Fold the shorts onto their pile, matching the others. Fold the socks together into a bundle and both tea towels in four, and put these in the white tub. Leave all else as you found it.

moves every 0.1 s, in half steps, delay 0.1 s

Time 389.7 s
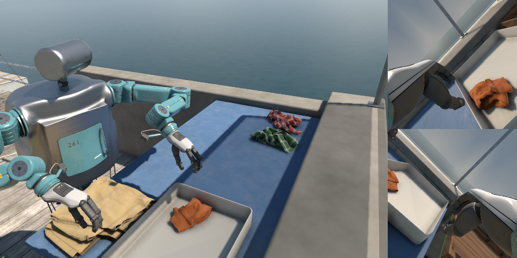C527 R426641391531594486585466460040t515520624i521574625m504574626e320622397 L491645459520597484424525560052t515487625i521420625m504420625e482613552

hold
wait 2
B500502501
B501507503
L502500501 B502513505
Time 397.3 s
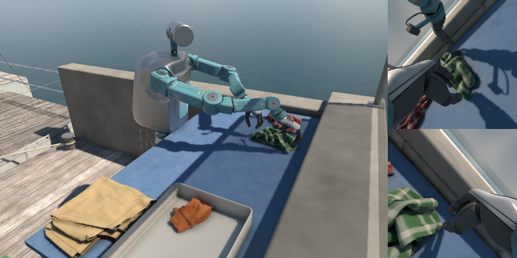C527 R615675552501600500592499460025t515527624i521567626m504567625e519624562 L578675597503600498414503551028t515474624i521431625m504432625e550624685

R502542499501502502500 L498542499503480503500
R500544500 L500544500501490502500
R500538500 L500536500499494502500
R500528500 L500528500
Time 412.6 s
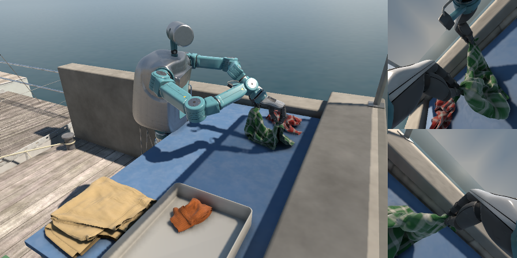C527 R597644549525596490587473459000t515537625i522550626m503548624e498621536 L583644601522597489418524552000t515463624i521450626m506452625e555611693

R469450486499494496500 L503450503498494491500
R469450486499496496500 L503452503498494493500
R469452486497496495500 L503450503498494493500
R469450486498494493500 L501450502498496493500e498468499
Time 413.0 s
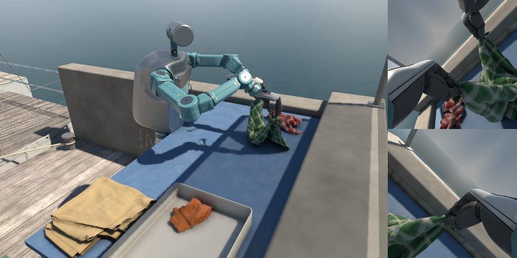C527 R590633546529595489587469462000t515537625i522550626m503548624e491617531 L584633602527596490417529548000t515463624i521450626m506452625e555606692

R470450487500494494500 L499450504498496491500
R470450489498496493500 L501450504498496491500
R469450491494498492500 L501450502497498491500
R470450489493498489500 L501450504495500490500
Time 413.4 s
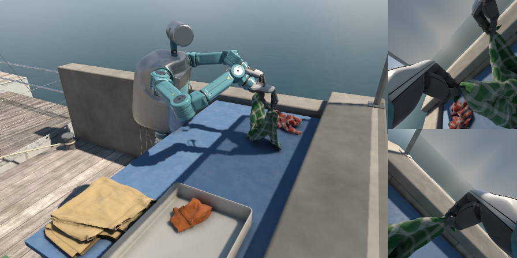C527 R583621543535593488587463467000t515537625i522550626m503548624e483613526 L585621603534593489418535545000t515463624i521450626m506452625e554598692

R468448488495498490500 L499448504495502488500
R469448491495498490500 L499448504495502488500
R469448491495500490500 L499448504495502488500
R469450491493500489500e470480489 L500450506495502488500e497472510
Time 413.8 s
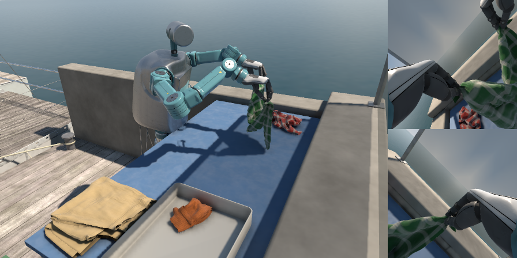C527 R578611541541590485585456469000t515537625i522550626m503548624e479611524 L585611603541590486421543545000t515463624i521450626m506451625e554595693

R469450491493498489500 L498448506495500488500
R469448491495498490500 L496448505495500490500
R471448491495498490500 L497448503495502490500
R471448491493498489500 L499448504495502488500
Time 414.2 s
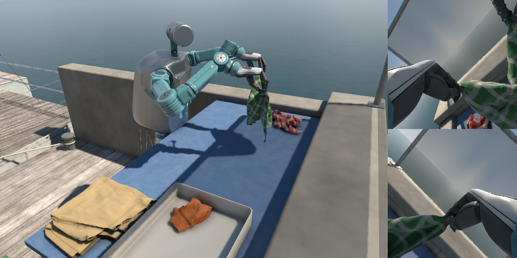C527 R570599539549585481581448472000t515537624i522550626m503548624e471607522 L585599605548586482426551543000t515463624i521450626m507451625e553589695

R471448491493498489500 L499448504495502488500
R471448491495498490500 L496448505495502488500
R473450494495498490500 L496450505495500488500e493472508
R475454494495498490500 L497454503495500490500e494476507
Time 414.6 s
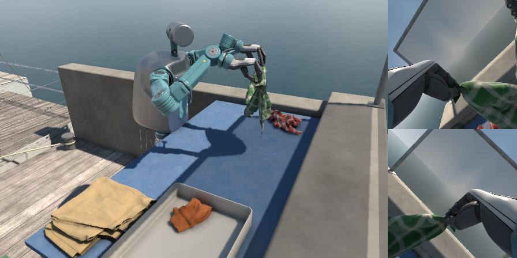C527 R565589537555581478577441476000t515538624i522550626m503548624e468605521 L584589605555581478431558543000t515463624i521450626m507451625e553586696

R476458495495500490500 L497458503497500491500
R483466495496500493500 L499466504498500493500
R487472496495500494500 L499472504498502493500
R489480497 L498480501497502495500
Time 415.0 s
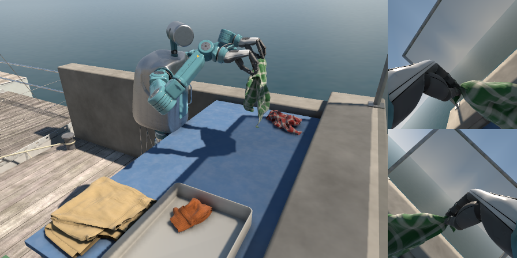C527 R561580536560576476573435479000t515538624i522551626m503548624e465603521 L584580606560577476435564541000t515463624i521450625m507451625e552582697

R492486500499500498500 L498484501
R496492499
hold
hold
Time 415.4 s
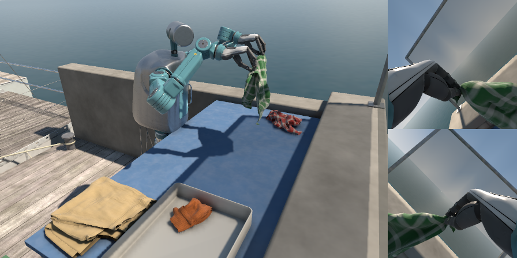C527 R559577535562574475572433480000t515538624i522551626m503548624e464603520 L584576606561575475437566541000t515463624i521450625m507452625e551581697

hold
hold
hold
hold
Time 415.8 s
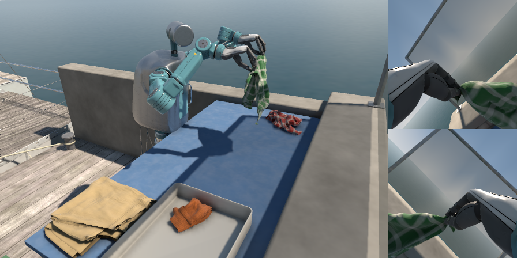C527 R559577535562574475572433480000t515538624i522551626m503548624e464603520 L584576606561575475437566541000t515463624i521450625m507452625e551581697

hold
hold
hold
R497500497 L503498505
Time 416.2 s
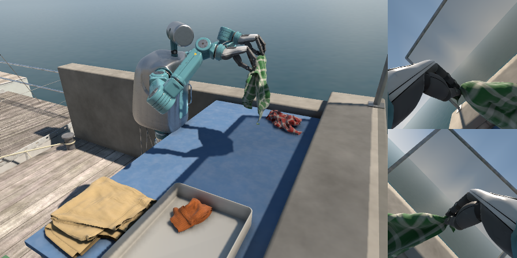C527 R559577535562574475572433480000t515538624i522551626m503548624e464603520 L584576606561575475437566541000t515463624i521450625m507452625e551581697

R494498492 L507498511499500498500
R491498487499500498500 L510498516
R491498483 L511500520
R485498479 L513498525
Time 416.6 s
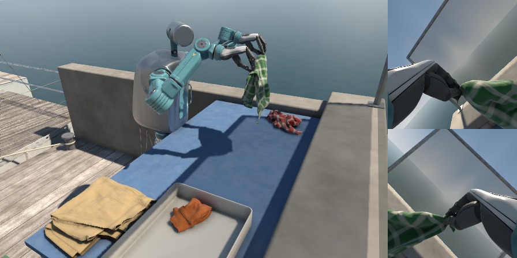C527 R558576533563574474571433480000t515538624i522551626m503548624e462603520 L585576609562574475437567541000t515463624i521451625m507452625e552581699

R483498474499500498500 L518498530499500498500
R483498474 L519498533
R483496474 L519498533e504502535
R484498476501500498500 L517496528501500498500
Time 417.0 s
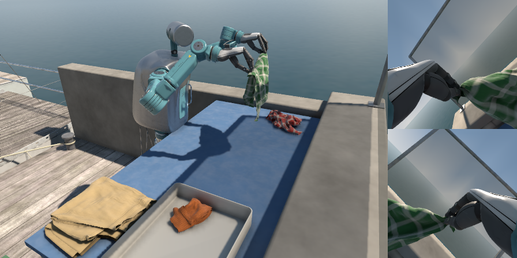C527 R554576527564573474570431481000t515538624i522551626m503548624e455603520 L589576616563573474438567540000t515463624i521451625m507452625e553583707

R487498480 L514496523
R490500484 L509500517
R495500490498500499500 L509500513
R495500494
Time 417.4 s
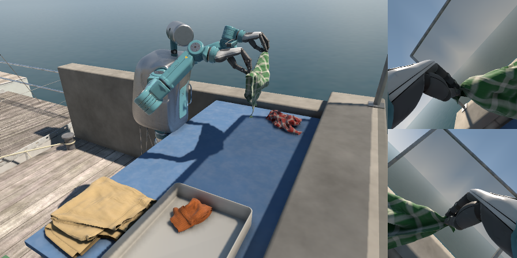C527 R552576524564572474570431481000t515538624i522551626m503548624e451603520 L592575620564573474439568540000t515463624i521451625m507452625e554583710

hold
hold
L500500500498500499500
hold
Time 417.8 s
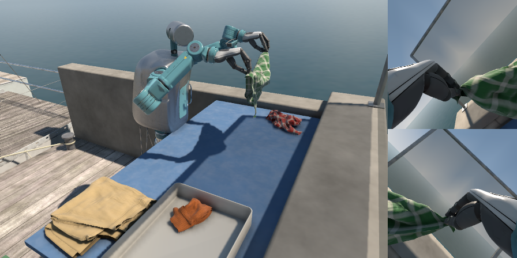C527 R552576524565572473569431481000t515538624i522551626m503548624e450603520 L592575620564573474439568540000t515463624i521451625m507452625e554583711

hold
hold
hold
hold
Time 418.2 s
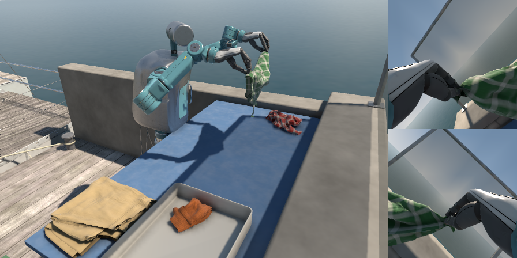C527 R552576524565572473569431481000t515538624i522551626m503548624e450603520 L592575620564572474439568540000t515463624i521451625m507452625e554584711

hold
hold
hold
hold
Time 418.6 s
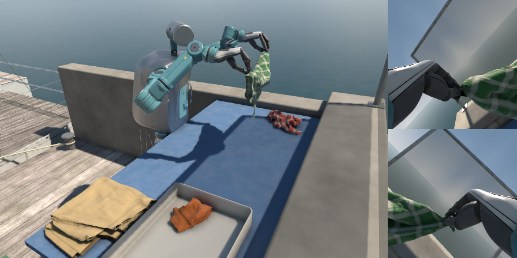C527 R552576524565572473569430481000t515538624i522551626m503548624e450603520 L592575620564572474439568540000t515463624i521451625m507452625e554584711

hold
hold
hold
hold
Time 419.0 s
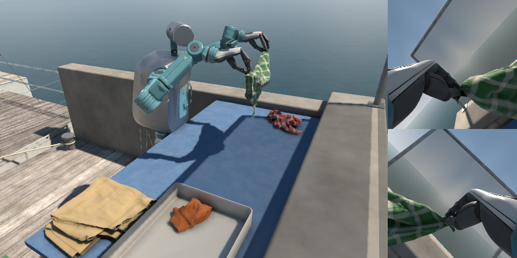C527 R552576524565572473569431481000t515538624i522551626m503548624e450603520 L592575620564572474439568540000t515463624i521451625m507452625e554584711

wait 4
B495499498
B484497493
B470495487
L492494500501500498500 B457493482
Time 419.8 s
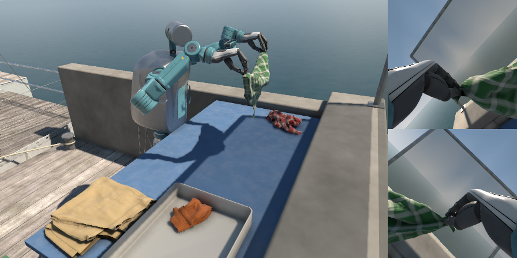C527 R543576522564572472569431480000t515538624i522551626m503548624e440603520 L585576618563573472440568541000t515463624i521451625m507452625e548584709

R494496500 B448491478
B444490475
B443490475
B446490477
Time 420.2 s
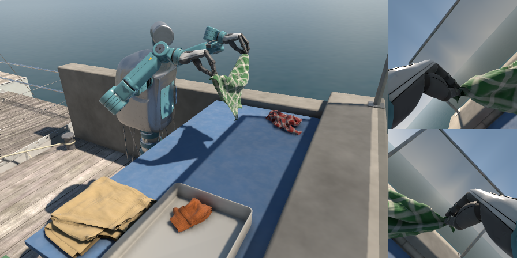C527 R512575518562572468568430475000t515538624i522551626m503548624e415603522 L560575610562572469443569545000t515463624i521451625m507451625e533584705

B452491480
B463493483
B476496489
B490499495
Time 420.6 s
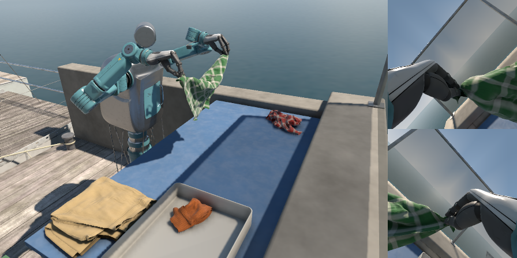C527 R482575516560571464566430471000t515538624i522551626m503548624e382603526 L536575605560572465446569548000t515463624i521451625m507451625e512584701

hold
hold
hold
hold
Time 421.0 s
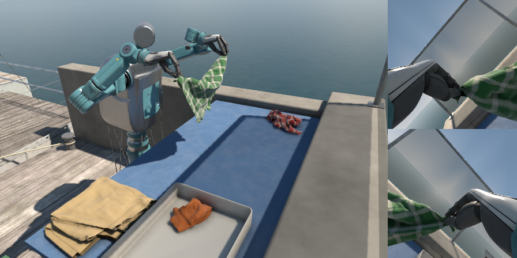C527 R483576516560572464566431471000t515538624i522551626m503548624e381603527 L537575605559572465446568549000t515463624i521451625m507451625e512584701

hold
hold
hold
hold
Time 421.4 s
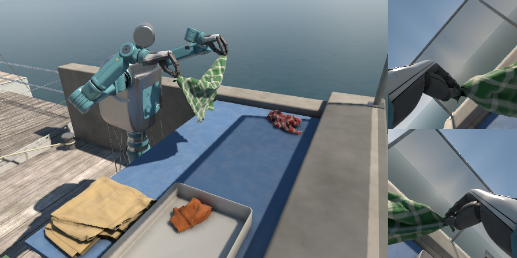C527 R483575516560572464566431471000t515538624i522551626m503548624e381603527 L537575605560572465446569548000t515463624i521451625m507451625e512584701

hold
hold
hold
hold
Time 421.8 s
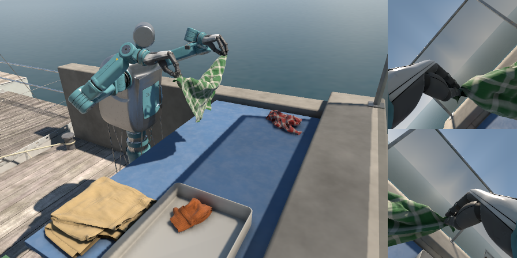C527 R482575516560572464566430471000t515538624i522551626m503548624e381603527 L536575605560572465446569548000t515463624i521451625m507451625e512584701

hold
hold
R507500498 L504500501
R515500498 L510500501
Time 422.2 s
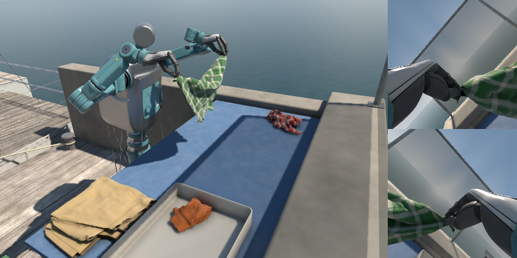C527 R483575516560572464566430471000t515538624i522551626m503548624e381603527 L536575605560572465446569549000t515463624i521451625m507451625e512584701

R524502497500498500500 L518500503500498500500
R531502495 L524502505
R538502491500498500500 L528502504499496502500
R545502490 L532504503
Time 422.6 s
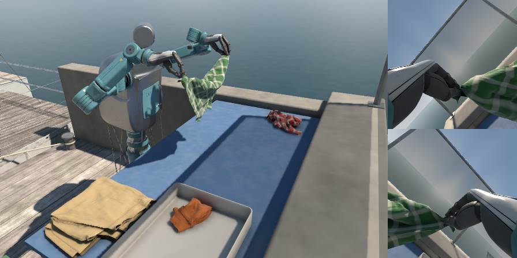C527 R488576515560572465566430472000t515538624i522551626m503548624e386603526 L540575606560572465445568548000t515463624i521451625m507451625e512584701

R551506490502498501500 L536506505500496500500
R555506489502496501500 L542508506500496500500
R555508489 L542508506500496500500
R553510489500496500500 L540510506500496500500
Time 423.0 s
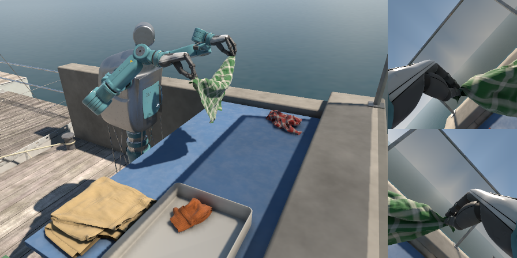C527 R501577512561572467567431473000t515538624i522551626m503548624e399605525 L550577607560573467443568546000t515463624i521451625m507451625e513587702

R553512489 L540512506500496500500
R552514488499496502500 L538514505499496502500
R549516490 L536516505499496502500e501502502
R547516491500498500500 L536516505500494500500
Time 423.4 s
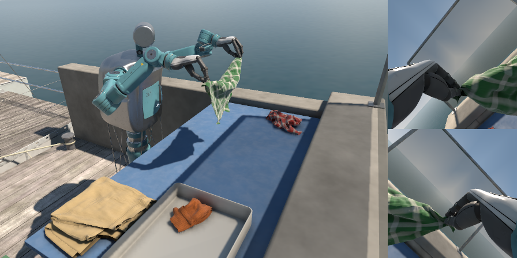C527 R512580510561573469569432474000t515538624i522551626m503548624e408606526 L558580608561573469441567544000t515463624i521451625m507451625e514588703

R544518492500496500500 L534516504
R542518492500496500500e527500506 L532520503499496502500
R540520491500496500500e527500506 L532522503499496502500
R538520493e527500506 L529520500500496500500
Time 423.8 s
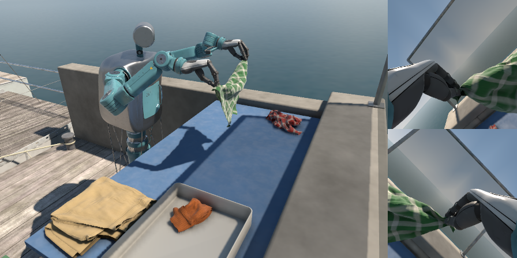C527 R521584508561573471570432476000t515538624i522551626m503548624e415606528 L565584609561574471439567542000t515463624i521451625m507451625e514590702

R537524494502498501500 L529522500500494500500
R535520494502496501500 L527524500
R531522493 L527524502499496502500
R529524494500496500500 L525524501499496502500
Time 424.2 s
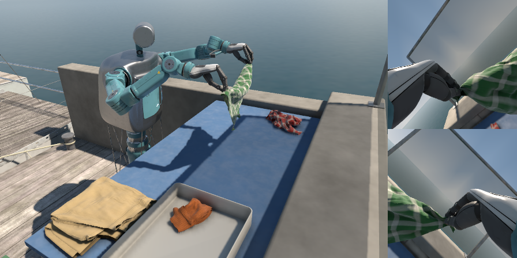C527 R529589507562574473571433477000t515538624i522551626m503548624e420607529 L571589610561574473437567540000t515463624i521451625m507451625e514593701

R529526494 L523524499500496500500
R526526495500498500500 L521526498500496500500
R524526497500498500500 L521528498500496500500
R522530496501498502500 L521532498499498502500
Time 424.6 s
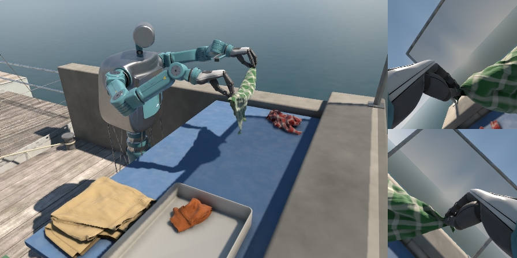C527 R534593506562574474571433478000t515538624i522551626m503548624e423609530 L575594609562574475436566538000t515463624i521451625m507451625e515595700

R522538496 L522538496
R522544496 L522544496501500502500
R520550496501500502500 L520550498
R518552497 L518550497501500502500e501520498
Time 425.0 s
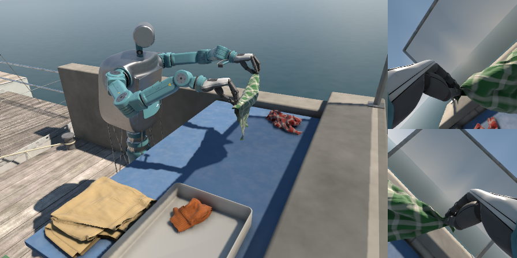C527 R539603506561576476573435478000t515538624i522551626m503548624e427612532 L580603609561576475435565538000t515463624i521451625m507451625e515601699

R513548498 L515550498e501518498
R506544500501500502500 L509544498e502518501
R499538502501500504500 L499538502501500502500
R491532503501500504500 L490532505503500505500
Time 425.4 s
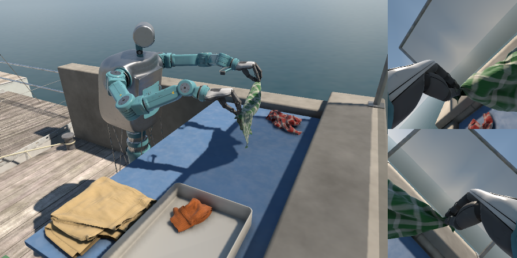C527 R541613505559577476574436478000t515538624i522551626m503548624e427616532 L582613609559577476433564539000t515463624i521451625m507451625e515605699

R476526510503500505500 L476526510502500507500
R465524512503500505500 L466524515502500507500
R459522517503500505500 L457522516503500505500
R454522520502500507500 L454522520503498505500
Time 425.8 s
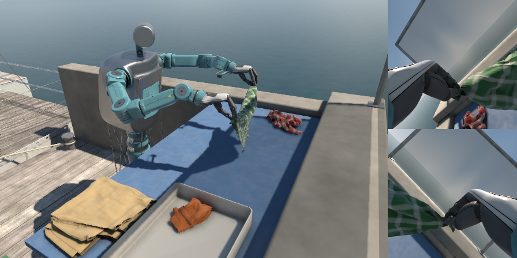C527 R534619508557579477576439477000t515538624i522551626m503548624e420619530 L576619611556579477431560540000t515463624i521451625m507451625e516608703

R452522521502500507500e448502486 L452522519502500507500
R452524519503500505500e450498487 L454524520502500507500
R457526516503500505500 L459526517503500505500
R462528514502500507500 L462528516503500505500
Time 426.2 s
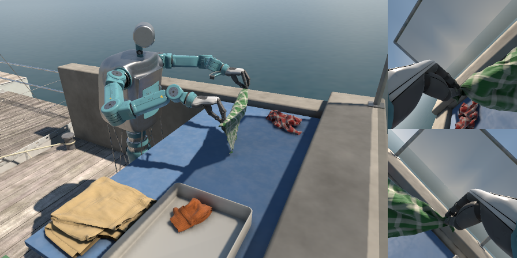C527 R525623512554581478578442476000t515539624i522551626m503547624e412619528 L567623615553582478429557540000t515463624i521451625m507451625e516610707

R467528513502500507500 L464528514502500507500e500504515
R466528515503500505500 L464526514502500507500
R464528514503500505500 L467528513503500505500
R464530514504498507500 L466532515505500506500
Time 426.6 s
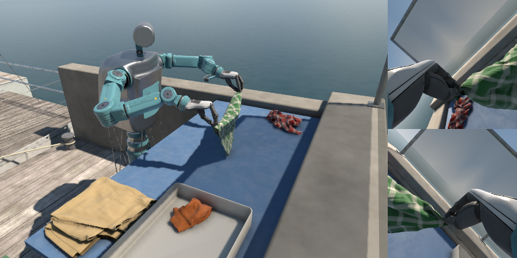C527 R517629515550584479580446475000t515539624i522551626m503547624e404619527 L559629618550584479426554541000t515463624i521451625m507451625e516611711

R467530513 L467530513504500507500
R469530514503500505500 L467528513
R467530513502500507500 L467530513503500505500
R466532515502500507500 L466532515502500507500
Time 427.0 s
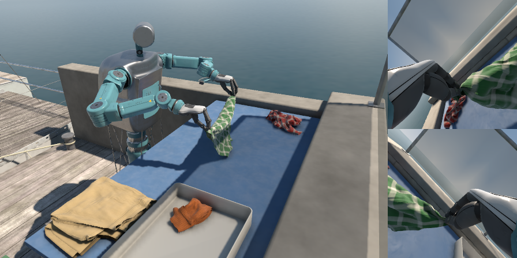C527 R510636518547586481582449474000t515539624i522551626m503547624e396619526 L552636621547586481425550542000t515463624i521451625m507451625e516615713

R466532515503500505500 L466532515502500507500
R467532513503500505500 L467532513503500505500e500508508
R467532513502500507500 L469532514503500505500
R469532514502500507500 L469532514503498505500
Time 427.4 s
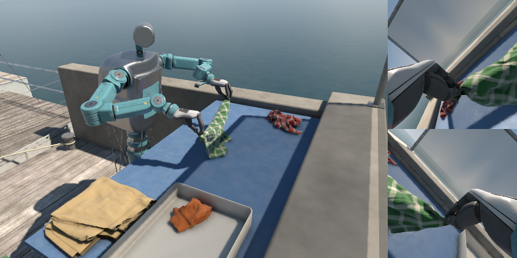C527 R503643521544588482584453474000t515539624i522551626m503547624e390618526 L544643624543588482423547543000t515463624i521451625m507451625e516618716

R469530514503500505500 L467532513504500507500
R467532513503500505500 L467532513504500507500
R467532513504500507500 L469532514502500507500
R469532514504500507500 L467532513502500507500
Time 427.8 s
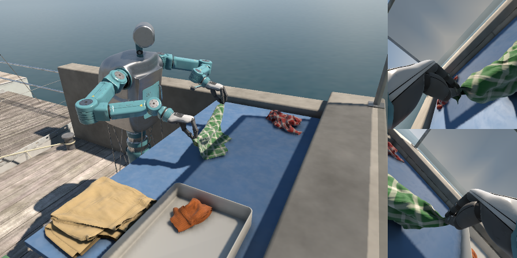C527 R495650524539591484586458473000t515539624i522551626m503547624e382615527 L536650627539591484420541544000t515463624i521451625m507451625e515622717

R469532514504500507500 L467530513504500507500
R467532513502500507500 L469530514504500507500
R467532513502500507500 L469532514504500507500e497510503
R467530513504500507500 L469532514504500507500e497510503
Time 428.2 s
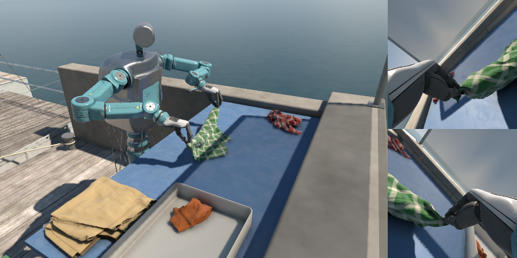C527 R488656526535593486588462472000t515539624i522551626m503547624e379613527 L530656630534593486418537545000t515463624i521451625m507451625e514625718

R467532513504500507500 L467532513504500507500e495514503
R469534514503500509500 L467532513502500507500e495516503
R469532512502500509500 L469532514502500507500
R469532514504500507500 L469534514504500507500
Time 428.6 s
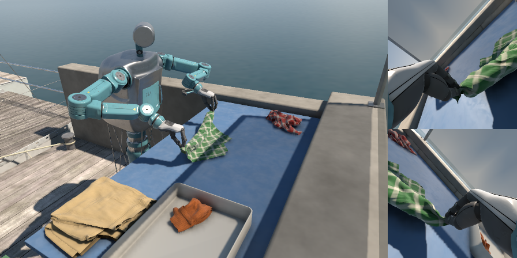C527 R481664530529595488590469471000t515539624i522551626m503547624e374610528 L522664633529595488417531545000t515463624i521451625m507451625e513628719

R469532514504500507500 L469532514504500507500
R469532514504500507500 L469532514504500507500
R469534512502500507500 L469534512504500507500
R469534512503500509500 L469534512503500509500
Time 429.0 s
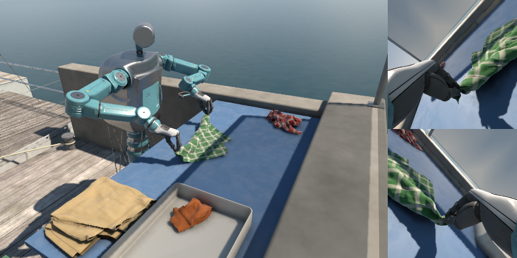C527 R474670532525596490592474470000t515539624i522551626m503547624e372608529 L516670635525596490415526546000t515463624i521451625m507451625e512632719

R469536512505500512500 L469534512503500511500
R471534512505500512500 L471534512505500512500e495512503
R476532512505500512500 L476532512505500512500e496508501
R479528508505500510500 L479528508505500510500
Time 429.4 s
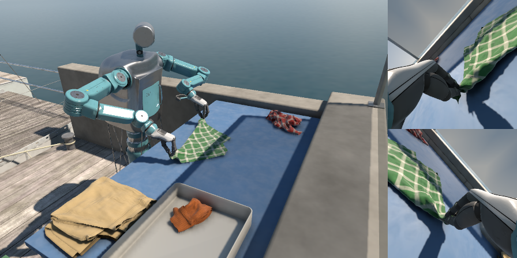C527 R467678535516599494594483470000t515540624i522551626m503547624e371607529 L509678638516599493413517547000t515463624i521451625m507451625e510636720

R481524507503500509500 L483522507503500509500
R484518506502500507500 L486518506504500507500
R490514505503500505500 L490514505503500505500
R493510502501500504500 L493510504501500504500
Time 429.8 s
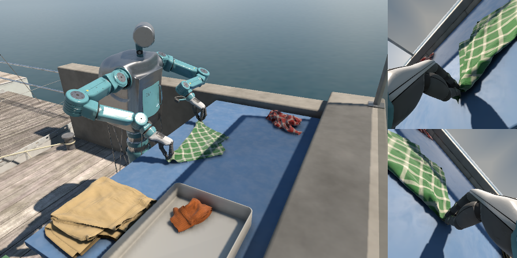C527 R464683536511599496594488469000t515540624i522551626m503547624e371607529 L505683640511599496413511547000t515463624i521451625m507451625e509638720

R496506501 L496506501
hold
L500500500
hold
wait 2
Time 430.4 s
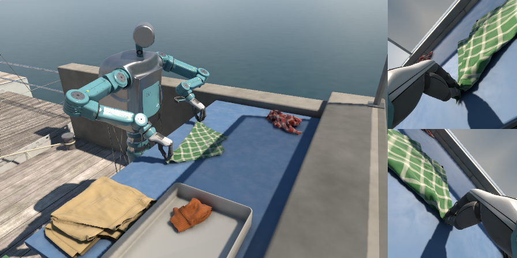C527 R463683536510599496595489469000t515540624i522551626m503547624e371608529 L505683640509599496412510547000t516462624i521451625m507451625e509638721

Lt504467484i497522489m498510494
Lt502484493i499506496m498499498
Lt500505499i500487501m498486500
Lt500512500i500482501m497482501
Lt500516501i499480500m498482501
Lt500511501i500489499m499491500
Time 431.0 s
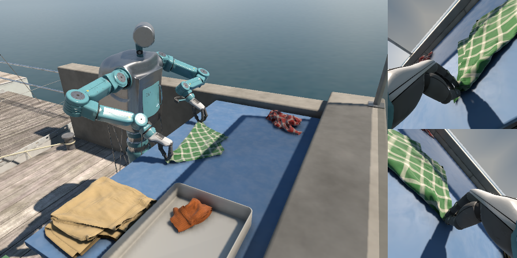C527 R463683536510599496595489469000t515540624i522551626m503547624e371608529 L505683640509599496412510547016t515468624i521438626m505437625e509638721

Lt500504500i500497499m500497500
hold
Lt500499500
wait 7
L500496500
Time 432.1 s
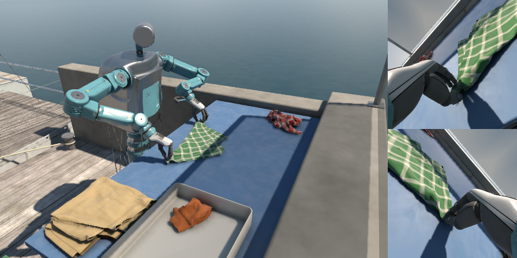C527 R463683536510599496595489469000t515540624i522551626m503547624e371608529 L505683640509599496412510547028t515475624i521431625m504431625e509638721

L500486500
L502474501
L502464501
L504458501
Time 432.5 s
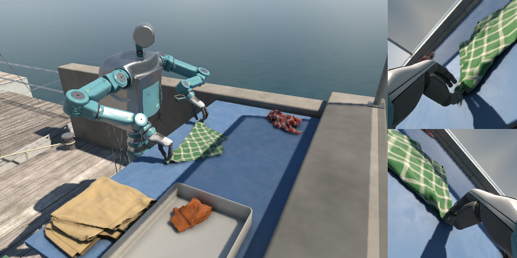C527 R463683536510599496595489469000t515540624i522551626m503547624e371608529 L505678640509599496412510547028t515475624i521431625m504431625e510636720

L506454500498500499500e511472497
L512452495497502497500
L519452491
L527456485499504498500
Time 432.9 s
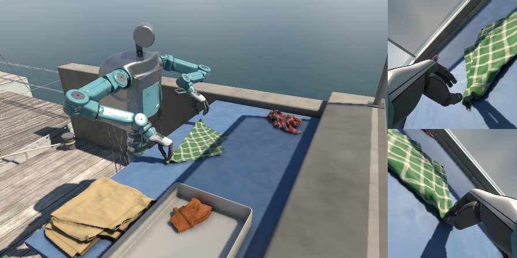C527 R463683536510599496595489469000t515540624i522551626m503547624e371608529 L507670639511599494413512548028t515475624i521431625m504431625e512632720

L535460481499504498500
L544462478497504495500
L552466474497504495500
L555470470497504497500e506474495
